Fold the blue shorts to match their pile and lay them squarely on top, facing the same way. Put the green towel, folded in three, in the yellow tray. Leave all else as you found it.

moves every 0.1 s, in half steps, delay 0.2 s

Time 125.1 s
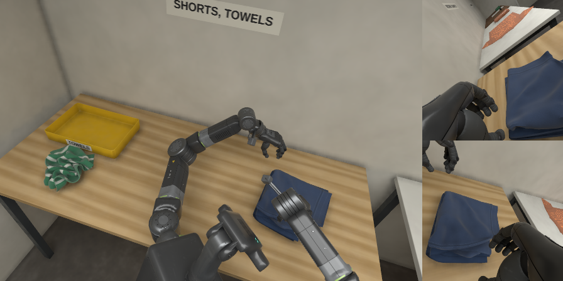C544 R579704377494599509582500557050t515514625i521579625m504579625r487580622l473582610e596673290 L578708451519598502402519510031t515476624i521430625m504430625r487430622l472427609e481708447

B478538552
B474544560
B471548567
B469552572
B467556577
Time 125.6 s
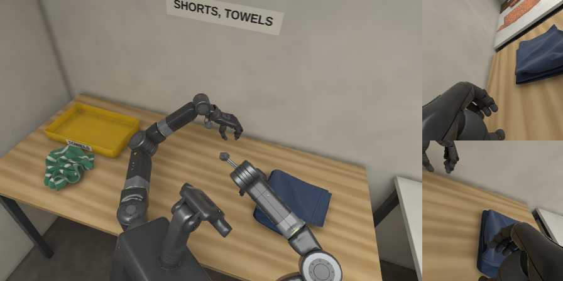C544 R546704403493599507571500570050t515514625i521579625m504579625r487580622l473582610e581673316 L533708476519598505402519493031t515476624i521430625m504430625r487430622l472427609e444708454

B465558581
B463560584
B463560584
L501494494502500500500 B463559582
B463559582
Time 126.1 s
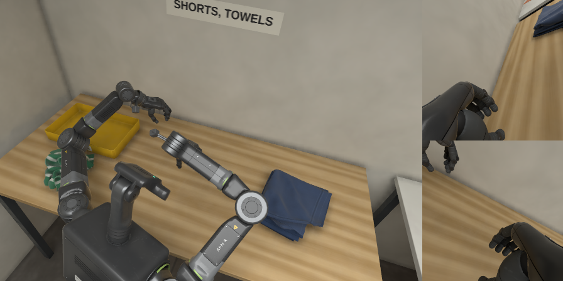C544 R483704433491600505548500588050t515514625i521579625m504579625r487580622l473582610e543673359 L450708499517598510408519466031t515476624i521430625m504430625r487430622l472427609e373708453

B465557579
B468554575
B470549569
B473545563
B477540554
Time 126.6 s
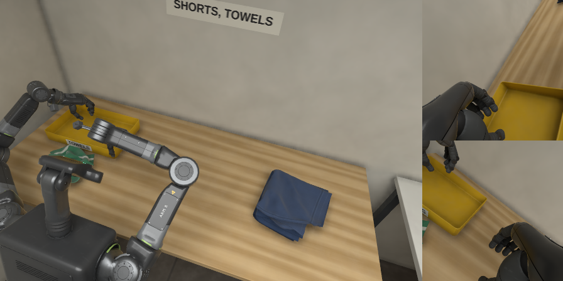C544 R409704444490600502518500598050t515514625i521579625m504579625r487580622l473582610e484674393 L357708496513598515423519439031t515476624i521430625m504430625r487430622l472427609e292708425

B481534547
B484528538
B488521529
B493514518
B497506508
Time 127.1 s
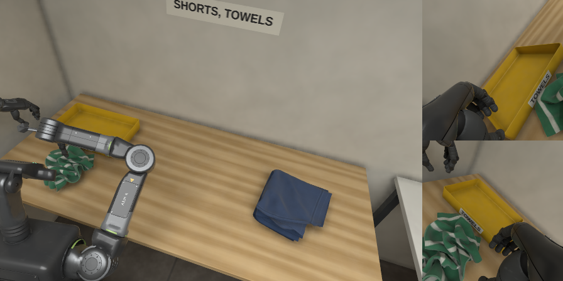C544 R373704440490600500503500600050t515514625i521579625m504579625r487580622l473582610e457674401 L314708484510598517433519428031t515476624i521430625m504430625r487430622l472427609e263708405

hold
hold
hold
hold
hold
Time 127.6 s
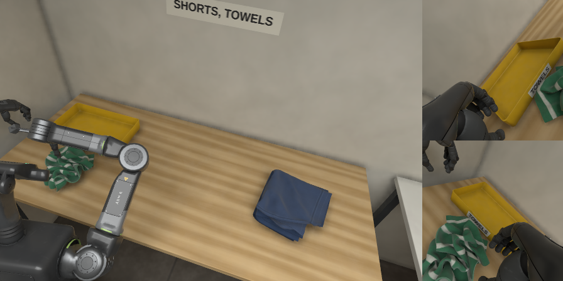C544 R369704439490599500501500600050t515514625i521579625m504579625r487580622l473582610e450674402 L309708482510598517435519427031t515476624i521430625m504430625r487430621l472427609e256708400

hold
hold
R511498494502498500500i500501500 L507498497500492500500
R521500487504496503500t500499500m500501500r500501500l500501500 L511498494498484500500r500499500
R530500483504494503500i500501500 L514500492496478501500
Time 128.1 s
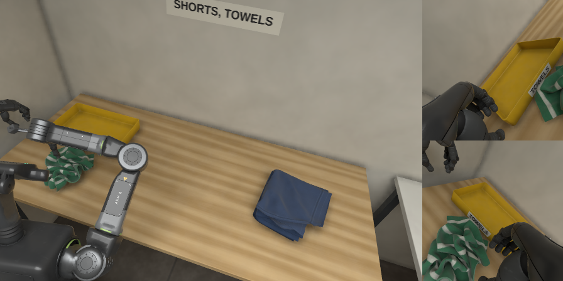C544 R369704439490600500501500600050t515514625i521579625m504579625r487580622l473582610e451674402 L308708481509598517436519425031t515476624i521430625m504430625r487430621l472427609e256708400

R534500482506494503500t500498500i500502500m500502500r500502500 L518502493496474501500t500501500i500499500m500499500r500499500l500499500
R538500480506494503500m500501500r500501500 L519506493496472501500r500499500
R541502477506492503500i500502500m500501500r500502500l500501500 L519508493496470501500t500501500i500499500r500499500
R545502476506490503500t500499500m500501500r500501500 L521512494494468501500i500499500
R547502474508490503500t500498500i500501500m500502500r500502500l500502500 L524514492494466499500t500502500i500499500m500499500r500499500l500499500
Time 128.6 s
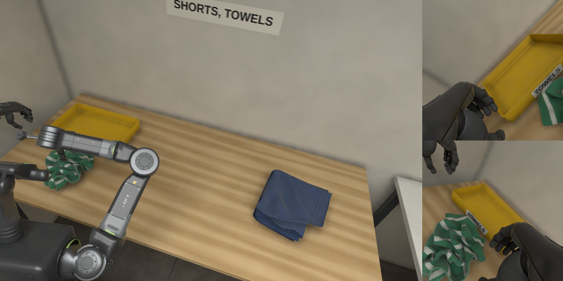C544 R376705435487599504496495600053t515513625i521581625m504581625r487581622l473583610e459676400 L312709480506599515453516413032t515477624i521430625m504429625r487429622l472427609e256707400

R552502473507490505500i500501500r500501500 L524518492494464499500i500499500r500499500
R554502471507490505500t500498500i500502500m500502500r500502500l500502500e563522467 L524520492496464501500i500498500m500498500r500498500l501498500
R556502472507490505500e566522459 L523524494494464501500i500499500
R554502471508490503500t500498500i500502500m500502500r500502500l500502500 L525526494494464501500t500501500i500499500m500498500
R556504472508488503500l500501500 L525528494494464501500i500499500r500499500l500499500
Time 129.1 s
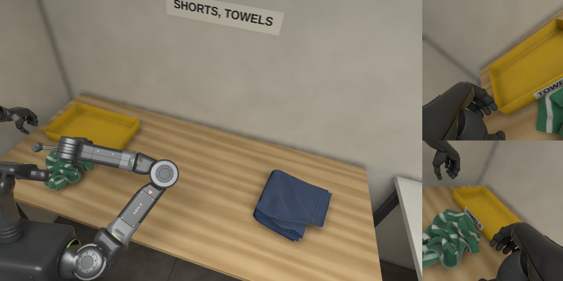C544 R389706429483598510487488598058t515510625i521583625m504583625r487584622l473586609e475681393 L317715479501599511482511402036t515478624i521428625m504428625r487427622l473425609e259706403

R556504472509488506500t500498500i500502500m500502500r500502500l500501500 L526530492494466499500t500502500i500498500r500499500l500499500
R556504470509488506500 L523532494494468499500e526496523
R556504470507490505500t500498500i500502500m500502500r500502500l500501500 L523532494496468499500m500499500r500499500l500499500e525496521
R554502471508490503500 L521532494496470501500
R552502473508490503500t500498500i500502500m500502500r500502500l500501500 L521538494496472499500
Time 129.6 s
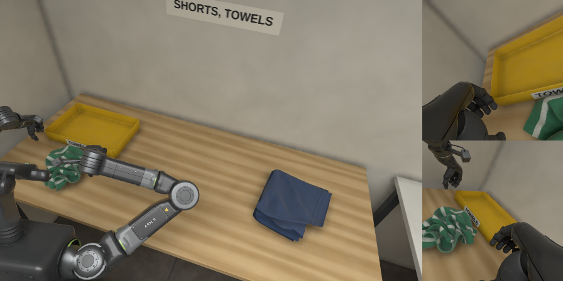C544 R403707422477596516478479595063t515508625i521586625m504586625r487586622l473588609e492690380 L323723477499600506514506401039t515480624i521426625m504426625r487426622l473424609e265706409

R549502474508490503500i500501500m500501500r500501500l500501500 L519540495496476499500l500499500
R547502474507490505500t500498500i500501500m500501500r500501500l500502499 L519544497496478499500
R545502476507490505500i500501500 L516542499496480499500
R543502477506492503500m500501500r500501500 L516542499496480499500t500501500i500499500r500499500
R538502480506492503500i500501500 L513540498498482500500
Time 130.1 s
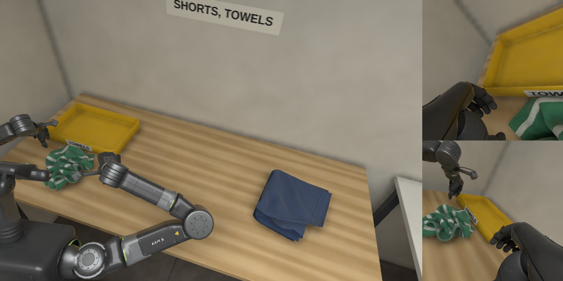C544 R416708415472594520471472591067t515506625i521588625m504588625r487588622l473590609e505700362 L328734477499600502536502407040t515480624i521425625m504425625r487425622l473423609e271708414

R531500483506492503500t501499500i500501500m500501500r500501500l500499500 L513538498498486500500
R527500485504494503500 L509532497498488498500
R521500485504496503500t500499500l500499501 L509524497500492498500
R512500490502498500500 L502514498500496500500
hold
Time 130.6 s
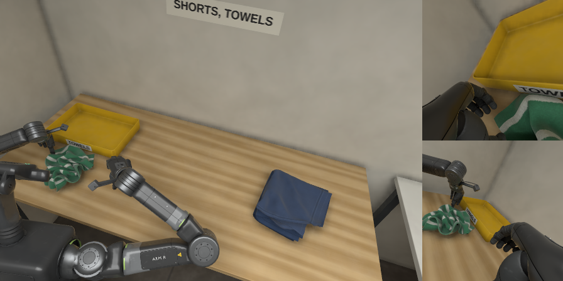C544 R425709411468592523466467588069t515505625i521589625m504589625r487589622l473590608e510707344 L332744476500600500549500413041t515481624i521425625m504425625r487424622l473423609e276712417

Rl500501500 L498498500
R498498500
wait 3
R496498497 L496498497
hold
hold
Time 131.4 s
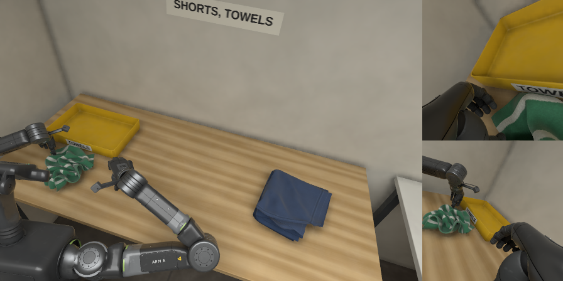C544 R426709410468592523465466587070t515504625i521589625m504589625r487589622l473590609e510708341 L332745476500600500550500413041t515481624i521425625m504425625r487424622l473423609e276713418

hold
L500500502t501498500i500501500r500504500l500504500
L499504506t501493500i500504500m500502500r500506500l500506500
L501510506t500499500i500501500m501500500r500503500l500503500e504498503
L499514504t500492499i500504500m500503500r500504500l500503500
L500514500t500502500i500501500m500501500r500498500l500497500
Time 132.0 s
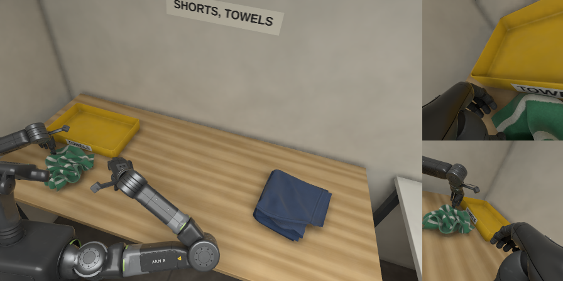C544 R426709410468592523465466587070t515504625i521589625m504589625r487589622l473590609e510708341 L332746477500600500550500413038t515479624i521426625m504426625r487428622l473426609e276714418

L498516498i500499500l500497500
L498516498i500499500
L498514500
hold
hold
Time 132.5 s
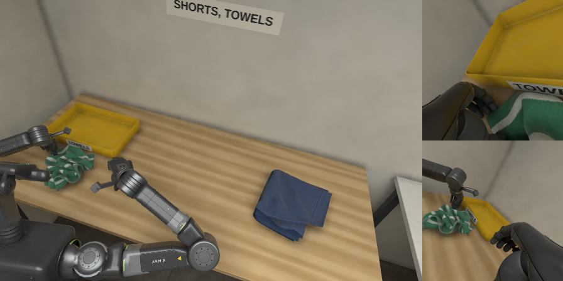C544 R426709410468592523465466587070t515504625i521589625m504589625r487589622l473590609e510708341 L332750478500600500550500413036t515478624i521427625m504427625r487427622l473425609e276715418

Lt500499500i500501500m500502500r500502500l500502500
Lt500494500i500503500m500501500r500506500l500506500
Lt501486498i500507499m500503500
Lt502480496i500510498m500505499l500504500
L498504498t502482495i500510498m500506499r500503500l500503500
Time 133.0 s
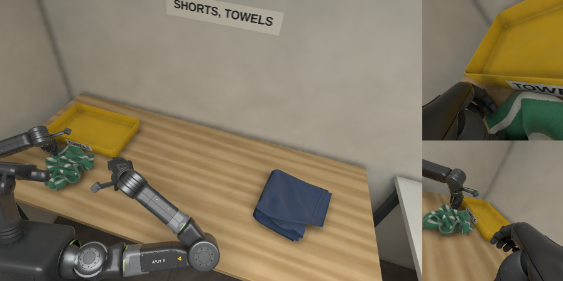C544 R426709410468592523465466587070t515504625i521589625m504589625r487589622l473590609e510708341 L332751478500600500550500413032t515476624i521430625m504429625r487431622l472429609e276715418

Lt501491498m500505499r500504500l500504500
Lt500500501i500502500m500503500r500505500l500505500
Lt499504502i500500501
Lt499505502m500500501
Lt499508502i500498501m500499501r500498500l500498500
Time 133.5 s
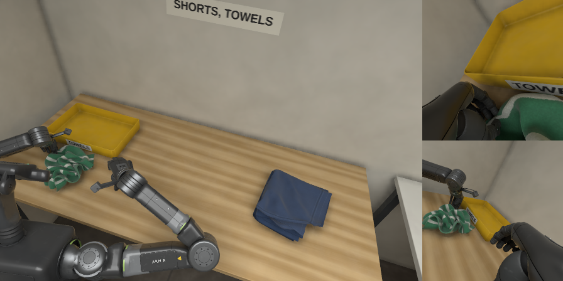C544 R426709410468592523465466587070t515504625i521589625m504589625r487589622l473590609e510708342 L332751478500600500550500413009t516461621i521439624m504436624r487438622l472436609e276715418

Lt499510503i500496501r500497500l500497500
Lt499511503m500500501l500497500
Lt500505502i500499501m500499501r500502500l500502500
Lt500495499i500504499m500501499r500505500l500505500
Lt501487496i500509497m500504498l500505500
Lt501486495i500509497r500503500
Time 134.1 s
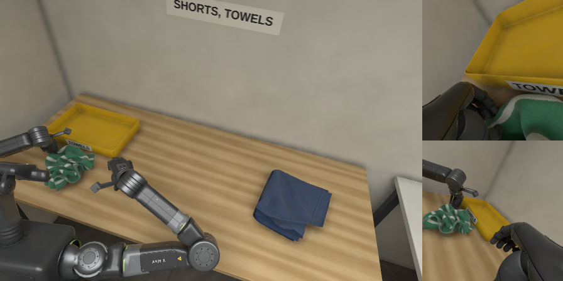C544 R426709410468592523465466587070t515504625i521589625m504589625r487589622l473590609e510708341 L332751478500600500550500413017t515467624i521436626m504435625r487437622l472435609e276715418

Lt502487495i499507498m500504499
Lt502483493i499509497m500505499l500501500
Lt503479490i499512495m500506498r500501500
Lt504474487i499516494m500507498l500501500
Lt504474485i500517493m501508497r500502500l500502500
Lt504473485i500518493r500502500
Lt504472484i499519492m501509496r500502500l500502500
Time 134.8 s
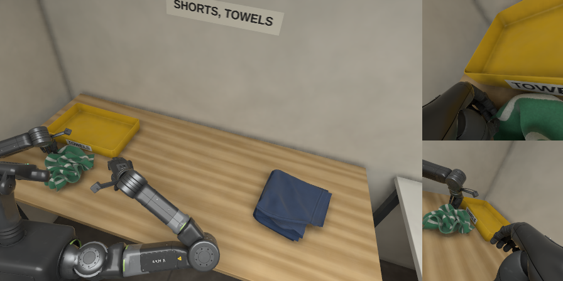C544 R426709410468592523465466587070t515504625i521589625m504589625r487589622l473590609e510708341 L332751478500600500550500413001t516456621i522442624m504440624r487443622l472441609e276715418

Lr500502500
Li499520492m500510496l500502500
hold
Lt505472484
Li501520492r500501500
Lt505471484l501501500
L498500498i502521491m501510496
L498492498r500501500
L499480496t506471483
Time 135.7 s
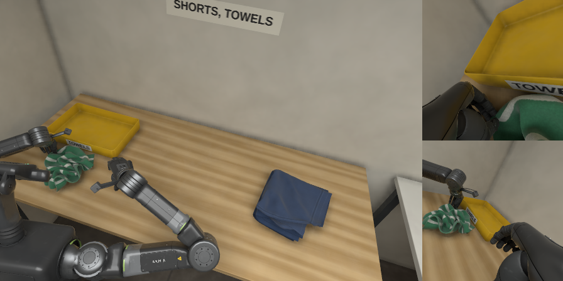C544 R426709410468592523465466587070t515504625i521589625m504589625r487589622l473590609e510708341 L332751478500600500550500413000t514456621i517442625m503441624r487446622l472444609e276715418

L499470496
L499462494500502500500
L501458492500504500500
L501454492500504500500
L502450490500504500500
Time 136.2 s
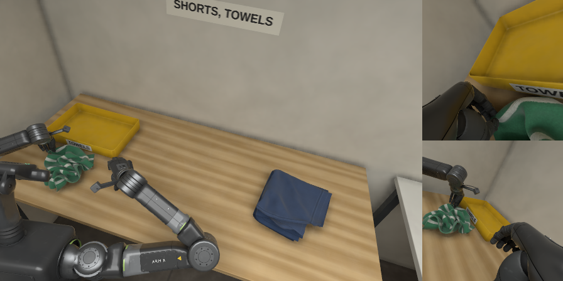C544 R426709410468592523465466587070t515504625i521589625m504589625r487589622l473590609e510708342 L332746477500600500549500413000t514456621i517442625m503441624r487446622l473444609e276713418

L504444489500506498500t506470483e502470498
L506440487500508500500e501462496
L507434483502510500500e501450494
L514432478504512499500m502511496l500501500e499450492
L519428475505514497500e500442488
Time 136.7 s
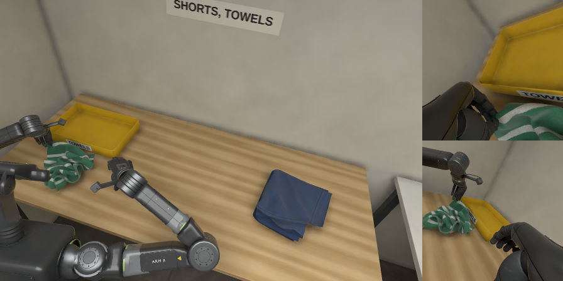C544 R425709410468592523465466587070t515504625i521589625m504589625r487589622l473590609e510708341 L333733475500600500545500411000t514456621i517442625m503441624r487446622l473444609e277706417

L526422470507518497500m501511496e501444486
L531420465509520497500r500501500
L535418462511522496500
L535420462511522496500i503522491
L535418464511522496500e506458487
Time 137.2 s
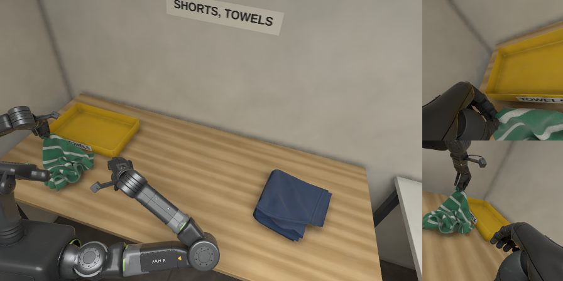C544 R426709410468592523465466587070t515504625i521589625m504589625r487589622l473590609e510708341 L339714468502600506532505405000t514456621i517441625m503441625r487447622l473445609e277692414

L533420463511522496500e506448481
L531422463513522494500t506469482e504454480
L531426465511520494500i504523490l500501500
L528428467511518494500m502511495
L528430468511518494500r500501500
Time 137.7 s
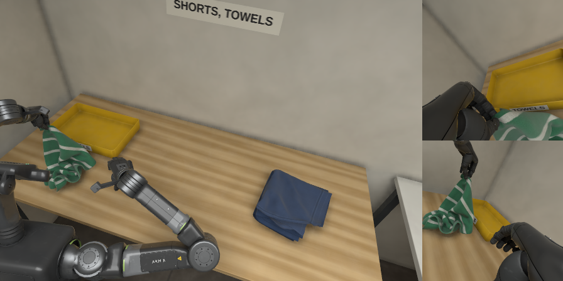C544 R426709410468592523465466587070t515504625i521589625m504589625r487589622l473590609e510708341 L350691458508598516511515402000t515456622i516441625m503442625r487447622l473445609e279680410

L526432470511516494500
L523434472511516494500
L523438472511516494500
L521442471511514494500
L521448475511512494500e506480489
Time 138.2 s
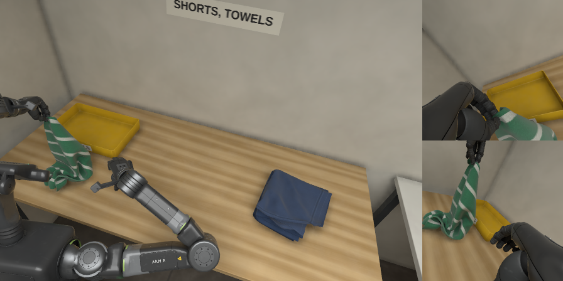C544 R426709410468592523465466587070t515504625i521589625m504589625r487589622l473590609e510708341 L358674451516596524497525403000t517455622i519441625m504442625r487448622l473446609e282674409

L518450477511512494500
L516456479511512494500
L516460479509510494500
L513466482507508495500
L511470486507508495500
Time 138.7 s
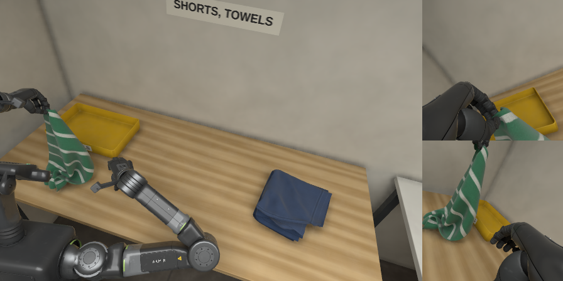C544 R426709410468592523465466587070t515504625i521589625m504589625r487589622l473590609e510709342 L363661446524592531488534407000t517455622i519441626m504442625r487448622l473446609e284670406

L506482491
hold
hold
hold
hold
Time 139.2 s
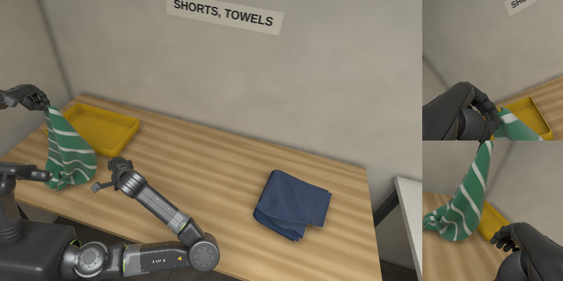C544 R426709410468592523465466587070t515504625i521589625m504589625r487589622l473590609e510709342 L366657443527590533485538409000t517455622i519441626m504442625r487448622l473446609e285669406

L496498497
L494500497
hold
hold
hold
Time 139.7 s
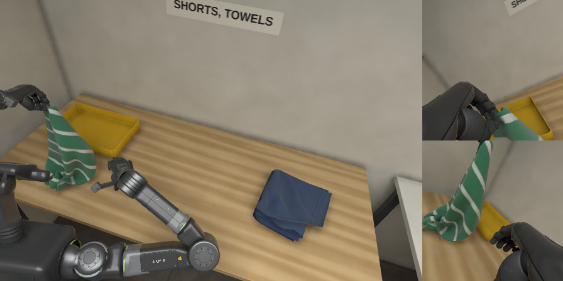C544 R426709410468592523465466587070t515504625i521589625m504589625r487589622l473590609e510709342 L365657443527590533485538409000t517455622i519441626m504442625r487448622l473446609e284669406

hold
hold
hold
hold
hold
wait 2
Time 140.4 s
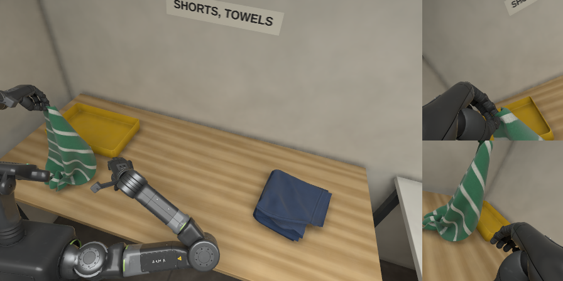C544 R426709410468592523465466587070t515504625i521589625m504589625r487589622l473590609e510709342 L365657443527590533485538409000t517455622i519441626m504442625r487448622l473446609e284669406

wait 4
R500496498502500502500 L498494498502506500500
R505496497 L501488496502512500500
R507496495504498503500 L501486496502516500500
R509496496505498505500 L503484494502520500500
R511496496505500505500 L503482494502522500500
R511494496505500505500 L503480494502524500500
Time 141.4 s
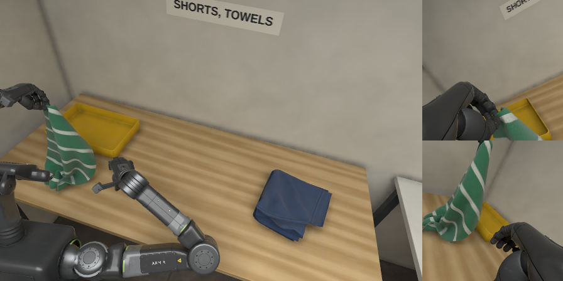C544 R427709410467591524465464587070t515504625i521589625m504589625r487589622l473590609e511709339 L366655443529590532479539410000t517455622i519441626m504442625r487448622l473446609e284670407

R511494494507498505500 L505480495502526500500
R513494494507498507500 L505478495502528498500
R515496495507500507500 L507478493502530498500
R515494495507500507500 L507476493504532501500e505506507
R515494495507498507500 L507476493504534501500e507504507
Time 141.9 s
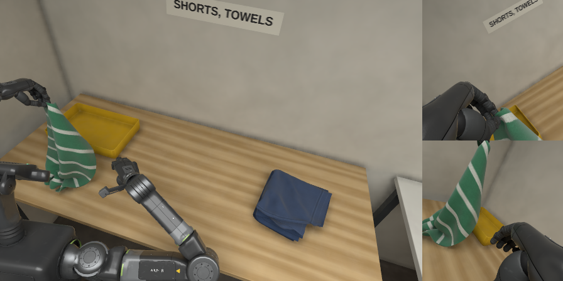C544 R430708409461587529467457584070t515504625i521589625m504589625r487589622l473590609e510712328 L368650442536590526457540419000t518455622i519441626m504443625r487448622l473446609e284673409

R515494495507498507500 L505474493504534501500i500524490
R515494495507498507500 L505474495502534500500
R515494495509498508500 L507474495502534498500
R515494495509500508500 L509476494504534499500t501469482r500501500l500501500
R516496493507500507500 L507476493504532501500t501469482m501509496
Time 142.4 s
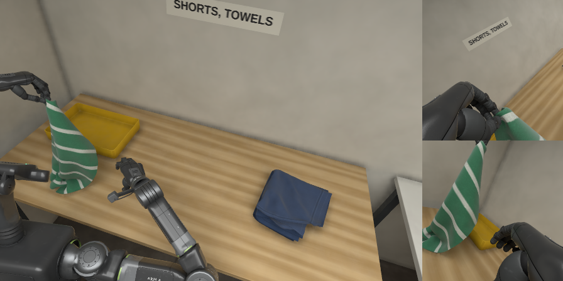C544 R434707408455583533468450581070t515504625i521589625m504589625r487589622l473590609e509713319 L370645440541590517436542435000t519455622i522442626m504444624r487448622l473446609e287673411

R516494493507498507500e493514472 L507474493504532501500i497524489
R515494495507498507500 L505474493502532500500
R513494496507498507500 L507476495502530500500t501469481
R513494494507500505500 L507478493504528501500
R511494494507500505500 L505480493504528501500
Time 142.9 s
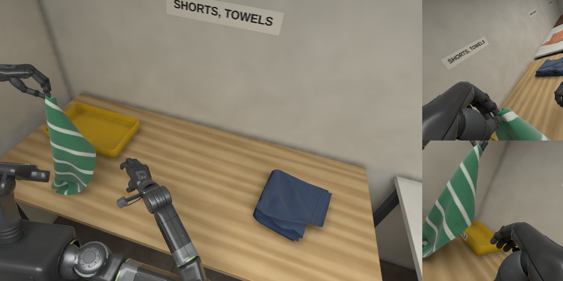C544 R439706407449577539472442577070t515504625i521589625m504589625r487589622l473590609e507716309 L373638439544589506419543460000t520455622i521441626m504445624r487449622l473447609e297672414

R511494494507500505500 L503480494502526500500
R511496496505498505500 L503480496502524500500
R509496496505498505500 L505484495502520500500i498525489
R507496497 L503486494502518500500
R505496497504500503500 L501488496500514500500
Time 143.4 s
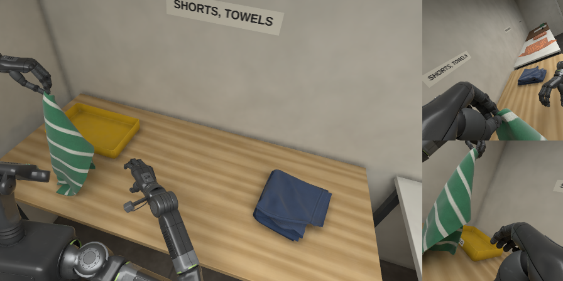C544 R442705407445572543474437573070t515504625i521589625m504589625r487589622l473590609e505718305 L375634438544590498412543480000t520455622i521441626m504446624r487449622l473447609e304669414

R502496498502500502500 L498492498500508500500l500501500
Lt501468481r500501500
hold
R496498497
hold
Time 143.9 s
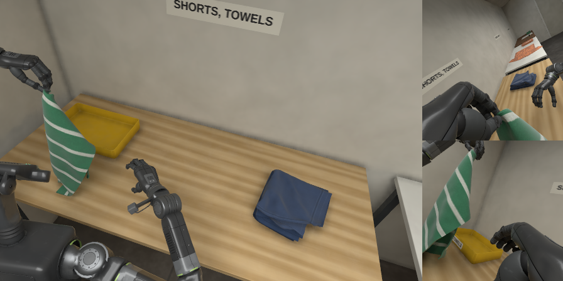C544 R443704407443570544475435572070t515504625i521589625m504589625r487589622l473590609e505719304 L376632437544590494410543489000t520455622i522442626m504446624r487449622l473448609e309666413

Lm500509496
hold
hold
hold
hold
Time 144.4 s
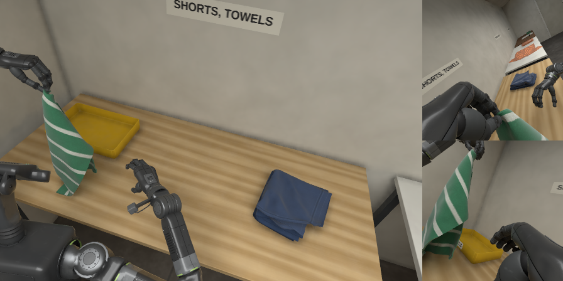C544 R443704406443570544475435572070t515504625i521589625m504589625r487589622l473590609e505719304 L376632437544590494410543489000t520455622i522441626m503447624r487450622l473448609e309666413

hold
hold
hold
hold
hold
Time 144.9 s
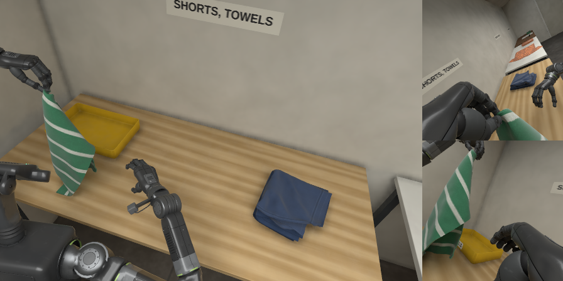C544 R443704406443570544475435572070t515504625i521589625m504589625r487589622l473590609e505719304 L376632437544590494410543489000t520455622i522441626m503448624r487450622l473448609e309666413

hold
hold
hold
hold
hold
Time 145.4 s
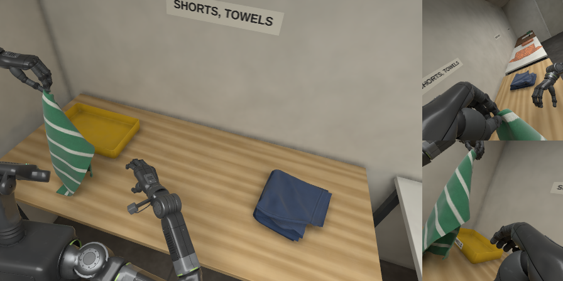C544 R443704406443570544475435572070t515504625i521589625m504589625r487589622l473590609e505719304 L376632437544590494410543489000t520455622i522441626m503448624r487450622l473448609e309666413

hold
hold
hold
hold
hold
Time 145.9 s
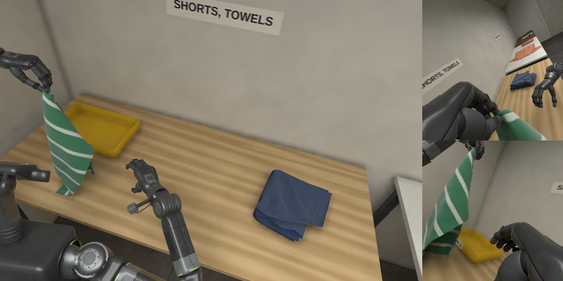C544 R443704406443570544475435572070t515504625i521589625m504589625r487589622l473590609e505719304 L376632437544590494410543489000t520455622i522441626m503448624r487450622l473448609e309666413

hold
hold
hold
hold
hold
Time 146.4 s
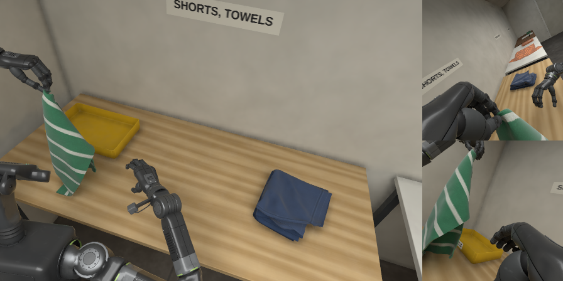C544 R443704406443570544475435572070t515504625i521589625m504589625r487589622l473590609e505719304 L376632437544590494410543489000t520455622i522441626m503448624r487450622l473448609e309666413

hold
hold
hold
hold
hold
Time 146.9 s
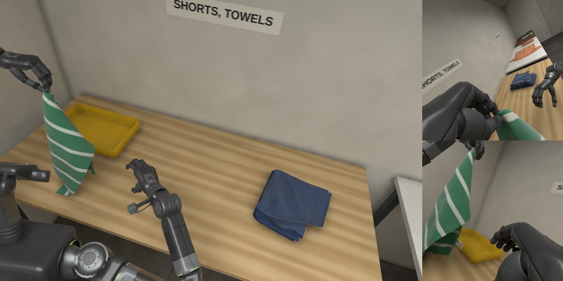C544 R443704406443570544475435572070t515504625i521589625m504589625r487589622l473590609e505719304 L376632437544590494410543489000t520455622i522441626m503448624r487450622l473448609e309666413

hold
hold
hold
hold
hold
